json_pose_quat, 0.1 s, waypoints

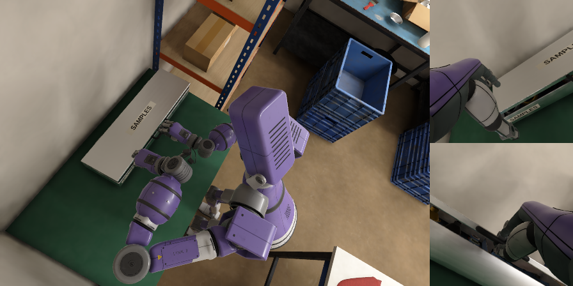R 486 -108 90, 76 -2 -65, 65 -2 76, 0, tips 16 41 123, 21 52 126, 5 51 123, -12 52 121. L 449 93 212, 15 0 -99, -99 1 -15, 57, tips 15 3 125, 15 -96 126, 6 -44 74, -10 -40 66. Base. Camera 287 357 1175, -4 -45 -89, -87 -42 25
{"right": {"position": [0.486, -0.108, 0.090], "rotation": [0.299, 0.653, 0.633, 0.291], "gripper": 0.000, "thumb": [0.016, 0.041, 0.123], "index": [0.021, 0.052, 0.126], "middle": [0.005, 0.051, 0.123], "ring": [-0.012, 0.052, 0.121]}, "left": {"position": [0.449, 0.093, 0.212], "rotation": [0.052, -0.703, 0.708, -0.051], "gripper": 0.057, "thumb": [0.015, 0.003, 0.125], "index": [0.015, -0.096, 0.126], "middle": [0.006, -0.044, 0.074], "ring": [-0.010, -0.040, 0.066]}, "base": [0.000, 0.000, 0.000]}

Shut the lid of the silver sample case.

{"right": {"position": [0.484, -0.108, 0.091], "rotation": [0.296, 0.654, 0.634, 0.287], "thumb": [0.018, 0.049, 0.120], "index": [0.020, 0.045, 0.123], "middle": [0.005, 0.049, 0.122], "ring": [-0.011, 0.049, 0.120]}, "left": {"position": [0.448, 0.093, 0.212], "rotation": [0.052, -0.703, 0.708, -0.049], "index": [0.015, -0.095, 0.126], "middle": [0.007, -0.043, 0.074]}}
